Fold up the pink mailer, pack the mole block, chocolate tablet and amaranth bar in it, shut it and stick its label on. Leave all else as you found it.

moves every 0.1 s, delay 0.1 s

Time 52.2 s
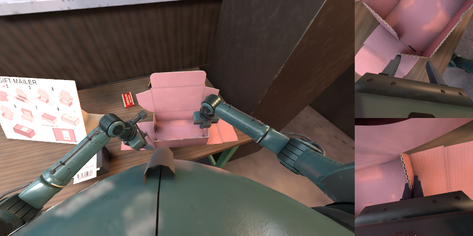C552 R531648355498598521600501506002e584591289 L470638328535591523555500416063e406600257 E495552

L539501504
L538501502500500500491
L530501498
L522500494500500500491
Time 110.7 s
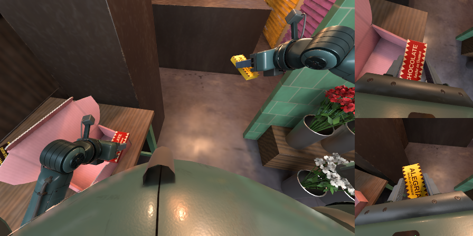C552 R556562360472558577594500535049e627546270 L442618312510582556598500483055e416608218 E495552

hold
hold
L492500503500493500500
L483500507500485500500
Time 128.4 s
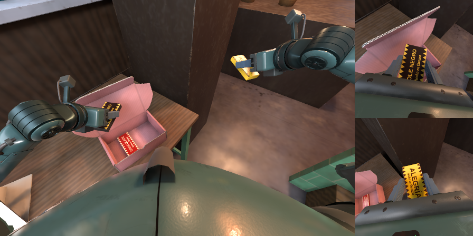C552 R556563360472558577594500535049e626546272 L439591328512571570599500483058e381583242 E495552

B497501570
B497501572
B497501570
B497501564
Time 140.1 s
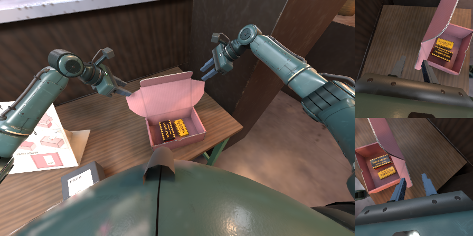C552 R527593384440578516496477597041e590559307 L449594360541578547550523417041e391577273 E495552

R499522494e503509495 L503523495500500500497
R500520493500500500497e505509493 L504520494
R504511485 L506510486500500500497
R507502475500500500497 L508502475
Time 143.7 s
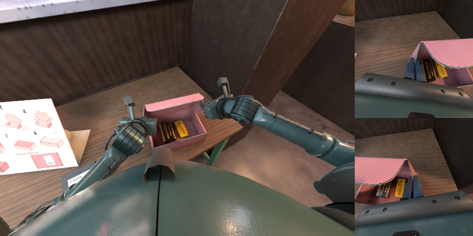C552 R525605353464560571586492551002e609581275 L466607335490560579599508506002e421609248 E495552

R497503498499510503507 L504503500501490497500
R496504498499511504500 L505503500501490497507
R496504498499510504500 L505503500502490497500
R496504498499509503500 L505502500501491496500
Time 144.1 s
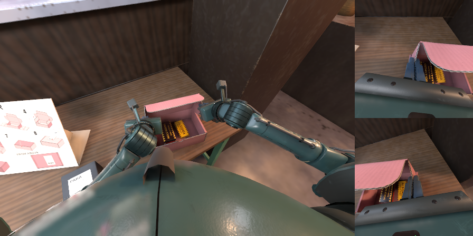C552 R524606352471558576593497537003e604587274 L468607335481558579598504521002e428610248 E495552

R495503499499509503500 L505502501501491496500
R495503499499509503500 L505502501501491497500
R495503499499509503500 L505502501502491497500
R495505498500508504500 L506503501503492497500
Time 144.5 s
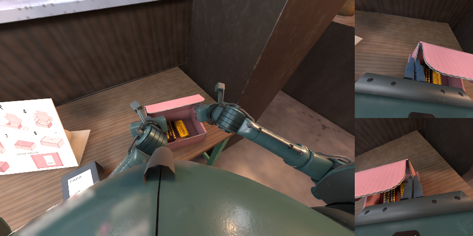C552 R523606351479557579597502524003e599592273 L470608335473558577594498535003e435611248 E495552

R497509494506506505500e496510486 L506508497508495499500
R499515490512503505500 L506513492513498502500
R501519487516500505500 L506517489516500505500e483502480
R501521487517499505500 L505519489518501505500
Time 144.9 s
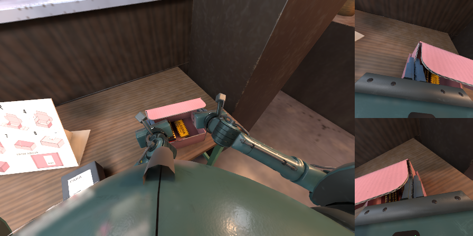C552 R523610348481542589598507518003e599597263 L471612332466542584591494540003e434612242 E495552

R501522488518499504500 L505521491518502506500e482499489
R500523489518499504500 L505521491518502506500e485498495
R500523490517499504500e489512467 L504522493518502506500e490499499
R499522492515498504507e488510476 L504520495516502505500e493499504
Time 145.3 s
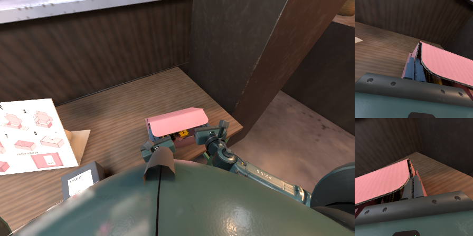C552 R525618344479514597598510520003e597602247 L473620328464515592592491538003e428612238 E495552

R498516494510498502500 L503514497510502503500e496499506
Le497498504
hold
hold
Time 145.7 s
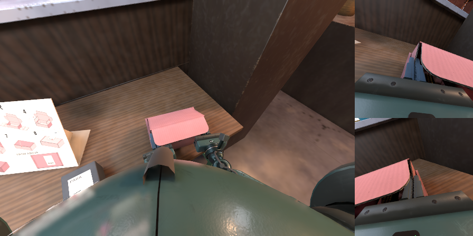C552 R525621343478504597597511521003e594603243 L473623327464505593593489536003e427612240 E495552

hold
hold
hold
R497503499499499499490 L502501501499501501519
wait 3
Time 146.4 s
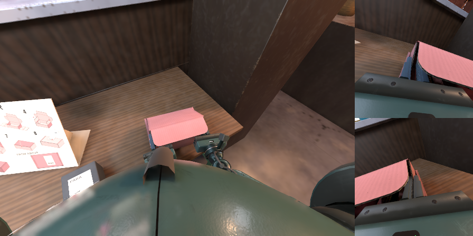C552 R524621343477504597597511522002e594603243 L474623327464505593593490536022e427612240 E495552

L501500497
L503500491e496499504
L499499483497503500500e483496506
L490496477492508500500e464491500
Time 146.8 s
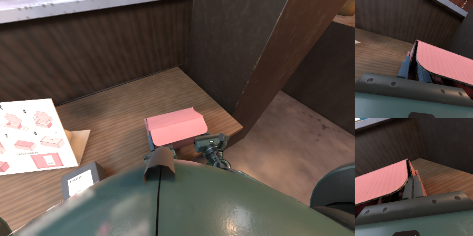C552 R524621343477504597597511522002e595603243 L474623324465506594593491535022e424611241 E495552

L481491478488511501500e453486491
L475484487486513502500
L479476498486514502500
L487469505486513502500
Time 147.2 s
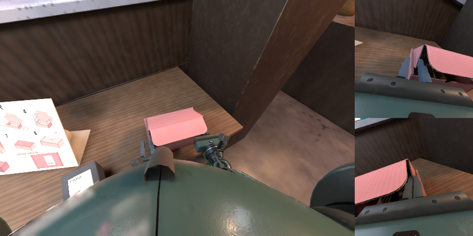C552 R524621343477504597597511523002e595603243 L466618317481522596598497520022e404603238 E495552

L498466509486513502500
L508467510487514501500e488488525
L519474510486514501478e500493532
L529484508486514502500e513499534
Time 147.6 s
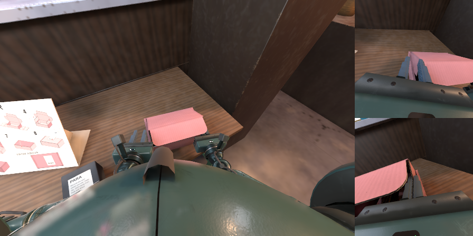C552 R524621343477504597597511523002e595603243 L467604320499540592600501500021e398598248 E495552

L536492507486514502500e521502534
L537497505486513502500e524502533
L538498506486513501500e527500534
L540498506487513501500e530499533
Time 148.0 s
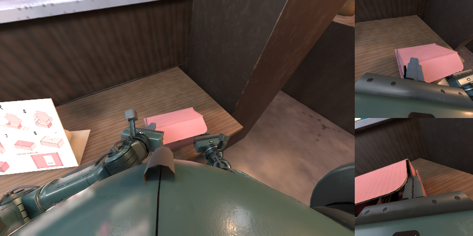C552 R524621343477504597597510523002e595603243 L482601323515558580598502480000e408599262 E495552

L544498506490510501500e538500531
L551497507e548502527
L553503506e549503519
L549514505
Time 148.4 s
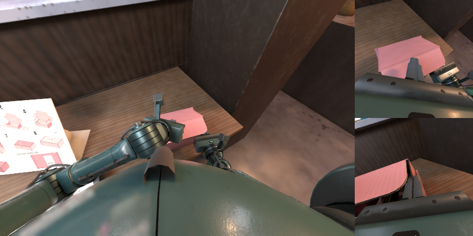C552 R524621342477504597597510523002e595603243 L502600325523567571595500469000e427599273 E495552

R500502500499500499520 L535521504
L516521502
R501502497499501499540 L504515500
R502500490 L499508499
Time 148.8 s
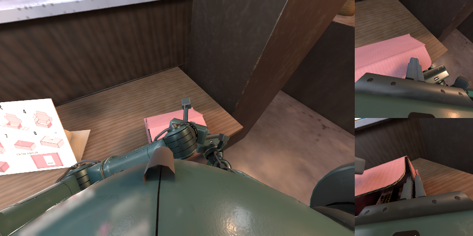C552 R524622342477505597597510523017e595603243 L514607327523567571595500469000e434601272 E495552

R510498486497499498500
R523497486492495495500
R532496493487493492500
R535496503486492490500e548456519
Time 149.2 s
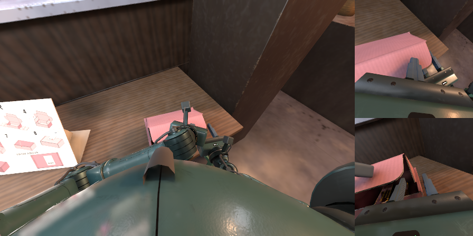C552 R530621337473514595596507526044e606595241 L514608327523567571595500469000e433601272 E495552

R532497514486491490500
R528498523486491490500 L500500501
R518501529485492491500
R508503533485492491500
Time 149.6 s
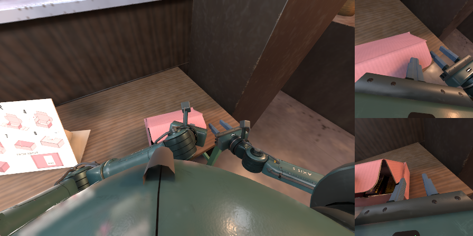C552 R542620343466537586593499537044e620577256 L513609327523567571595500469000e433601272 E495552

R500504536485492490500
R496505536485491490500
R494505536485491490500
R493505536485492491500
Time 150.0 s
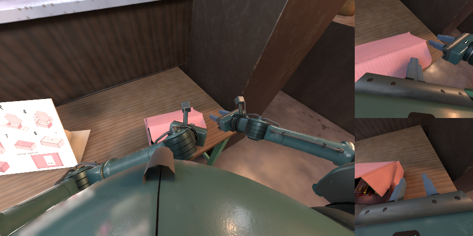C552 R542622358463560571587495549044e618568275 L514609327523567571595500469000e433601272 E495552

R493504536485492490500
R493504535485491490500
R491505535485491490500
R487507533485492490500
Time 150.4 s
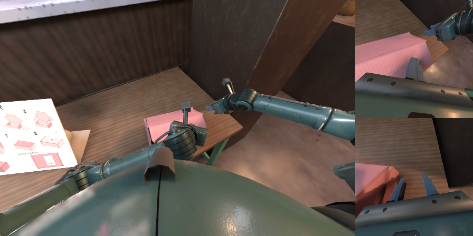C552 R539625373465578552579495561044e606562294 L514609327523567571595500469000e433601272 E495552

R481508527485491490500
R474510519485491490500
R467512511488493492500
R459515504492496495500
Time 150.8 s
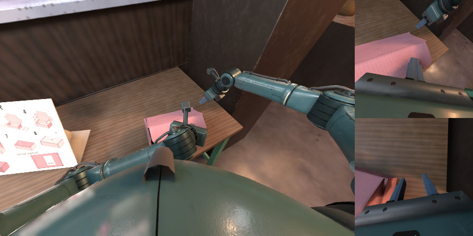C552 R530628383472592529570499571044e585562308 L513609327523567571595500469000e433601272 E495552

R466515497496498497500 L500505501
R481512491 L499512502
R495508490 L499518504
R500504494 L498520505
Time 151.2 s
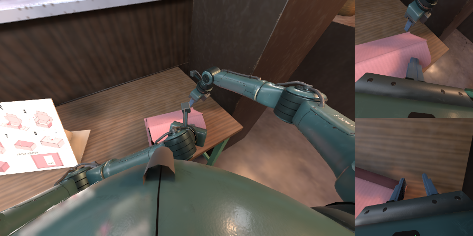C552 R519634381475594523568500573044e577564310 L513612327523567571595500469000e432602271 E495552

L497519508
L497519510
L497518507
L499520501
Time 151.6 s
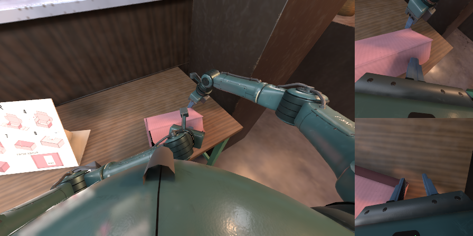C552 R519634381475594524568500573043e577565310 L513619330523567571595500469000e431603269 E495552

L500521497e497503496
L501520496
L501515497
L500509499
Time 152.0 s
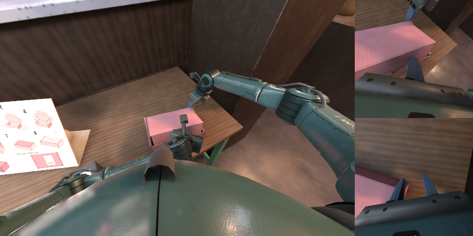C552 R519634381475594524568500573043e577564310 L513626328523567571595500469000e430604267 E495552

hold
hold
L501485495496497501500
L502469491493494502500
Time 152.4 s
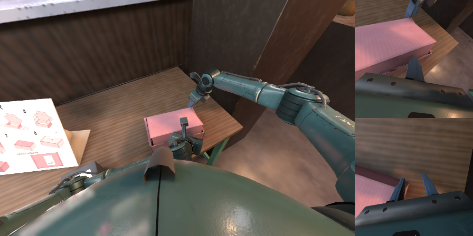C552 R519634381475594523568500573043e577564310 L513628328523567571595500470000e431604267 E495552

L497462500492493502500
L488470514491492502500
L484495521491492502500
L486519518492492502500
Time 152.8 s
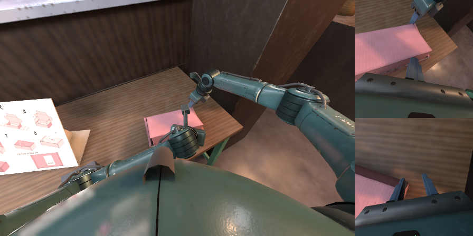C552 R519634381475594523568500573043e577564310 L510615330514576564598499480000e437602272 E495552

L492529509495495502500e499501498
L497527502498498501500e497502495
L500525497e496504493
L501523497
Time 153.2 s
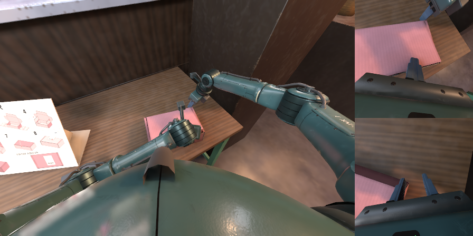C552 R519634381475594523568500573043e577565310 L507626333509580560599500486000e437603270 E495552

L500515498
R501500501 L500502499
R507495506 L500482500
R514487511 L501466501
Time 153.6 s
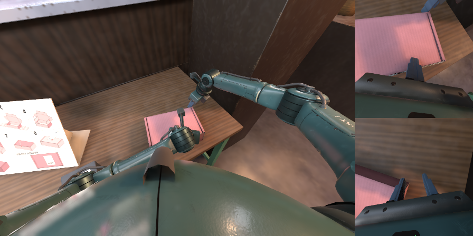C552 R519634381475594523568500573044e577564310 L507630332508580559599500486000e436603269 E495552

R523474512e514483501 L501472500
R529466507 L500488500
R529461500
R525464495
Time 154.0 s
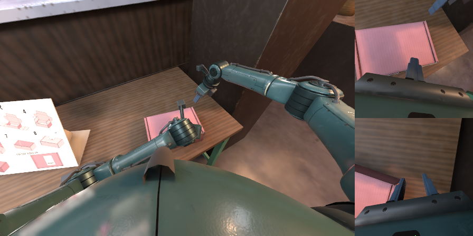C552 R529623384475594523568500573044e586557310 L507620332509580559599500486000e438602272 E495552

R515477496
R506492498
hold
hold
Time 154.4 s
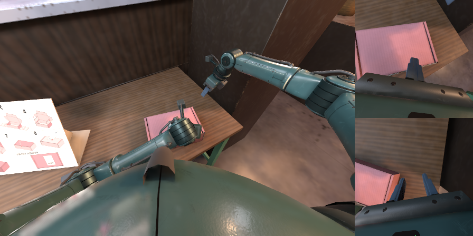C552 R534615383475594523568500573044e590555308 L507620332509580560599500486000e438602272 E495552

L483489499499497493536
L466478498499494486500
L456474497498493483500e459502484
L457475495498493484500
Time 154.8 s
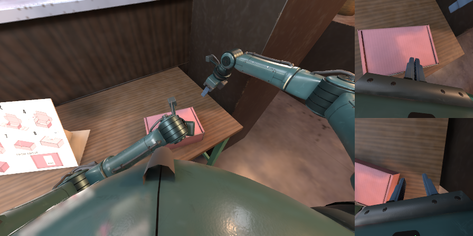C552 R534615383475594523568500573044e590555308 L498615332516579559599487491011e427603267 E495552

R500500500 L457477494498493484500
L456479493498493484500
L455482491499493484500
L455484489499493484500
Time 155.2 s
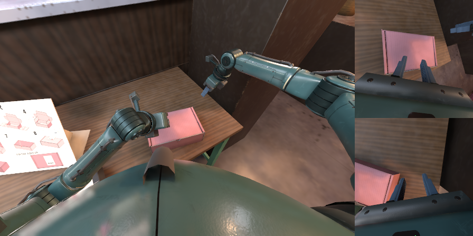C552 R534615383475594523568500573044e590555308 L480605329528575559593464501036e411603256 E495552

L455488487498493484500
L455491485498493484500
L455495482498493483500
L457497480499494483500
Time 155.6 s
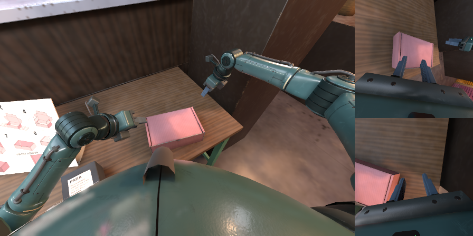C552 R534615383475594523568500573044e590555308 L461600323540568561581443511036e395598235 E495552

L457499478499494484500
L459499476499493484500
L460500473498493484500e494473435
L462501471498493484500e507478437
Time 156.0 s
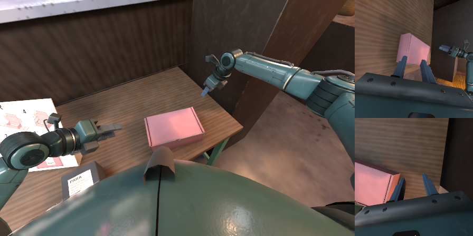C552 R534615383475594523568500573044e590555308 L443599313550559564564425519036e387586208 E495552

L464501468498493484500e519483440
L466501465498493483500e529488444
L470502462498493483500
L474502461498493484500
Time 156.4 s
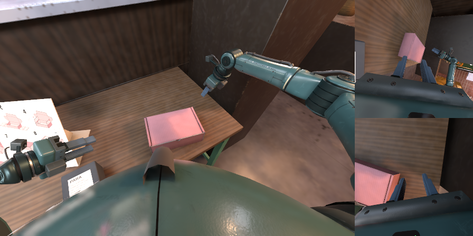C552 R534615383475594523568500573044e590555308 L428599299556548568542413527036e397580185 E495552

L477503459498493484500e555506464
L480505457498493483500e563514474
L484510456498493482500e567518484
L488515456499494483500e558513490
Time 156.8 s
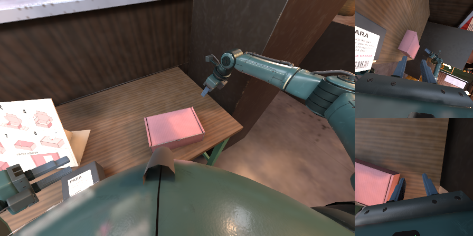C552 R534615383475594523568500573044e590555308 L418600281558536573517407532036e421583173 E495552

L492519457499494483500e551510495
L496523458498494483500e544506498
L500527460498494482500e535501498
L502528464498495483500e524498498
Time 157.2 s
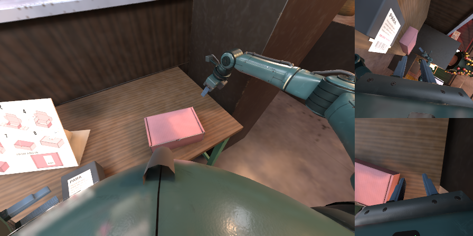C552 R534615383475594523568500573044e590555308 L414608263557523579492406534036e439585170 E495552

L503519477499497489500
hold
L502501499
hold
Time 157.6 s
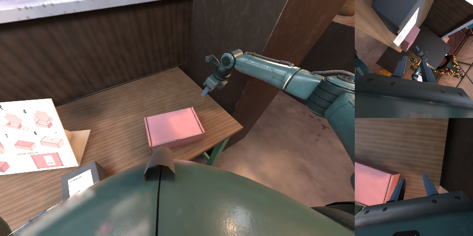C552 R534615383475594523568500573044e590555308 L414614255556517581478409534036e443585170 E495552

R498500497500500500460 L500503500
R489501480499498499460 L499514499
R478502462498496497460 L498525498
R472502452497495497467 L498531499
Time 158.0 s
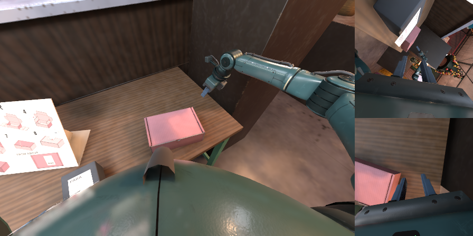C552 R531615377475594522567500574028e592555307 L414618255557517581478409534036e442586171 E495552

R474502454497495497500 L500531501500501500500
R482502468497497498500 L504524509
R490501484e500497501 L509517517
R497501494499499500500 L511511520
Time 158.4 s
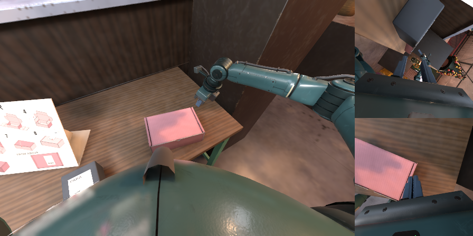C552 R522616361478596518563500578000e594555307 L415629257557516580479408534036e441591176 E495552

L510506518499500500464
L506499510
L502496504
L500494501
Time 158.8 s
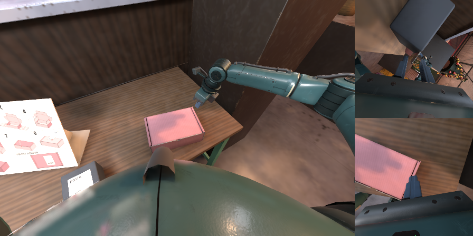C552 R522616360478596517562500578000e594554306 L418631263557517580478409535023e442593177 E495552

L499494501
hold
L499497500
L500490499
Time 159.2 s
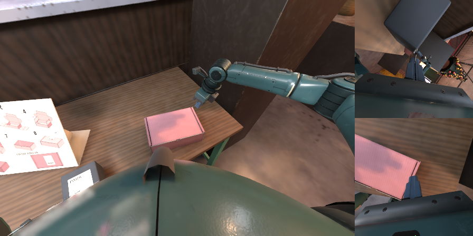C552 R522616360478596517562500578000e594554306 L418629264557517580478409535000e442592177 E495552

L500479499
L500467499
L501458502
L509456513496503495500
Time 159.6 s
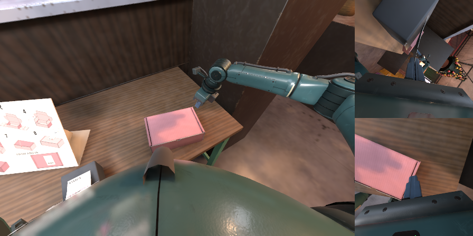C552 R522616360478596517562500578000e594554306 L418618264557517580479409535000e443588173 E495552

L519460526493507490500
L524466535491508488500
L526472538491508488500
L528478541492508489500
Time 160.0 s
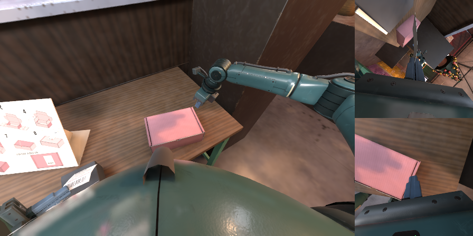C552 R522616360478596517562500578000e594554306 L426602275567517572471417547000e431589175 E495552

L528485544492508489500
L528493546493507491500
L529500547494506492500
L530503546495506494500
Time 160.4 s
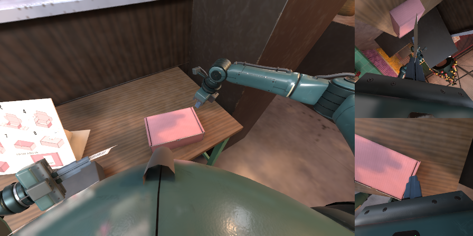C552 R522616360478596517562500578000e594554306 L438597293577514563465427559000e418598190 E495552

L532503545495505495500
L535500543496504497500
L538497540497503499500
L541494535498503501500e504514544
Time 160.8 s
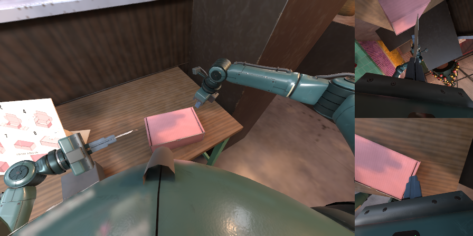C552 R522616360478596517562500578000e594554306 L452597312582512556465433566000e413605210 E495552

L544491532499502502500
L546489529500501503500
L548489526500501505500
L547496526501500506500
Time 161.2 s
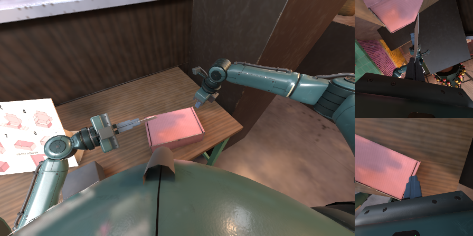C552 R522616360478596517562500578000e594554306 L471593325583516553469433568000e417609227 E495552

L546505529502499508500
L542516530503499509500
L537524530503499509500
L529528526502498508500
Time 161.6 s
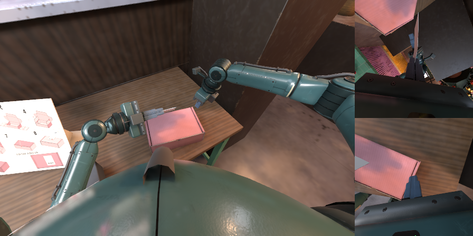C552 R522616360478596517562500578000e594554306 L489596336581523554476429566000e426611241 E495552

L520526520502498507500
L510517511
L503506504
hold
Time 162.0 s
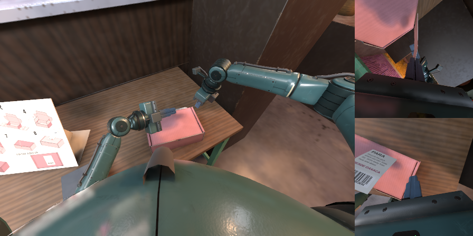C552 R522616360478596517562500578000e594554306 L496604343578528556481426564000e430612244 E495552

hold
R493500500 L500512498498500500500
R484500499 L500522496495501499500
R472501498 L501526491490501497500
